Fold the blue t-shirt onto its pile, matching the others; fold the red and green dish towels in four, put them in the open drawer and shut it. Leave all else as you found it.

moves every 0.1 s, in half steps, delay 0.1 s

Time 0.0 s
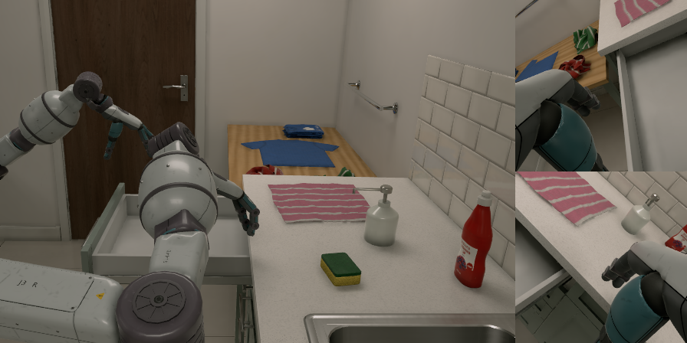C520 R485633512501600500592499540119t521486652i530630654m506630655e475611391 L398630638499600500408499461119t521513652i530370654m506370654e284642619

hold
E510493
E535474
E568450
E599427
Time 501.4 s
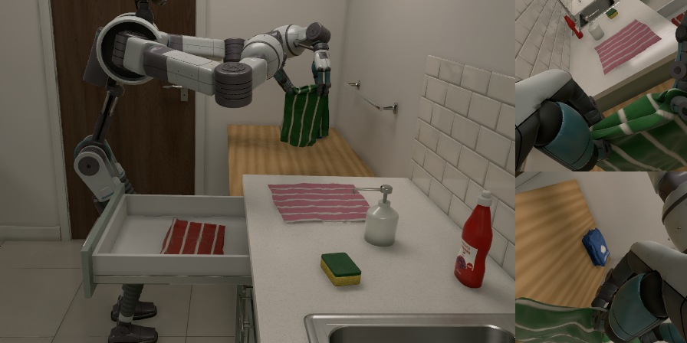C520 R535587752557582509485500599000t522549651i529569654m506569653e486563615 L568590757504600501478499598001t522451651i530430654m506430653e474562842

R496512560500502500500 L498514560500502496500
R496512556 L496512556
R496510552 L496510550502502498500e480502531
R496512552 L496512550502502496500e480502531
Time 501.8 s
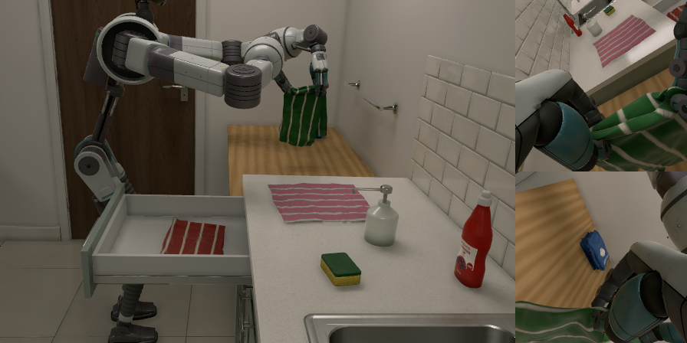C520 R534590765557582508486500599000t522549651i529569654m506569653e493566626 L567593770506600501479500598001t522451651i530430654m506430653e469565850

R496512554 L496512552e480506529
R496512556500502500500 L496514556500502498500e480508529
R496512556 L498514556500502498500
R496512554e522502551 L498512554500502496500
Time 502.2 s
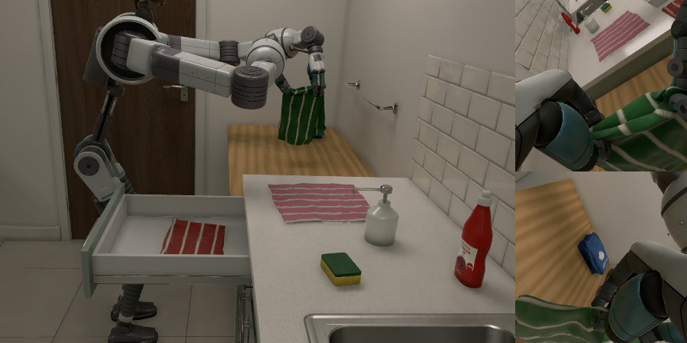C520 R533592776556582508486500599000t522549651i529569654m506569653e498568636 L567596781508600502481500598001t522451651i530430654m506430653e465566856

R494512555 L498510552
R496514552 L496514550502502498500
R496518552500500500500 L496518550
R496522550 L498522550502500498500
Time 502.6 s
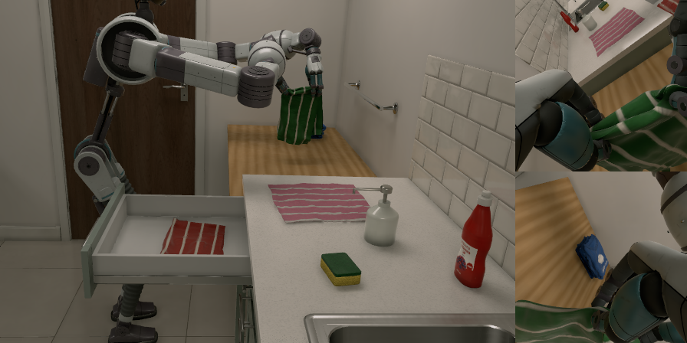C520 R532595788556582508487500599000t522549651i529569654m506569653e502569647 L566598792511599502482500598001t522451651i530430653m506430654e461568862

R496522550500502500500 L498522550
R496522552 L496520550500500498500e480504524
R494520553 L496520550500502498500
R494520551 L498520550
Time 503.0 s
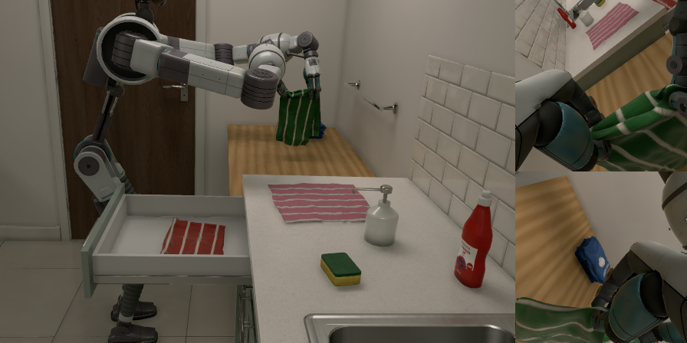C520 R532600799556582507488500599000t522549651i529569654m506569653e505573658 L565603803512599502482500598001t522451651i530430653m506430654e456570866

R496522550 L498524550500500498500
R498522550500502498500 L498520550502500498500
R495522548e505508546 L497520546
R494524534 L498524534
